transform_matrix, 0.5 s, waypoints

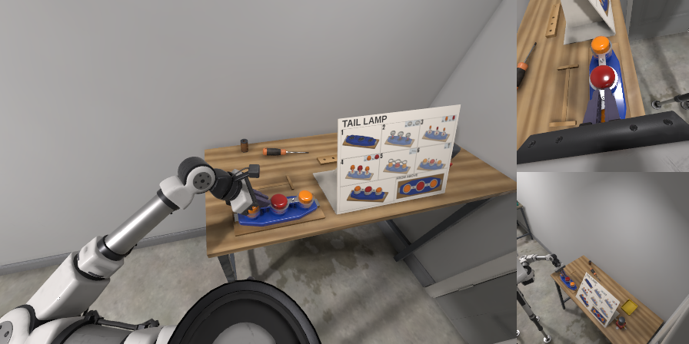R 565 -84 87, 10 -69 -71, -99 -15 0, 8. Base. Camera 250 -13 534, 69 -11 -71, -16 -99 0
matrix: 0.106 -0.989 0.105 0.565 -0.706 -0.149 -0.693 -0.084 0.701 0.000 -0.714 0.087; gripper: 0.008
base: 0.000 0.000 0.000

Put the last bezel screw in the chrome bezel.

matrix: 0.106 -0.989 0.105 0.565 -0.706 -0.149 -0.693 -0.082 0.700 -0.001 -0.714 0.080; gripper: 0.000
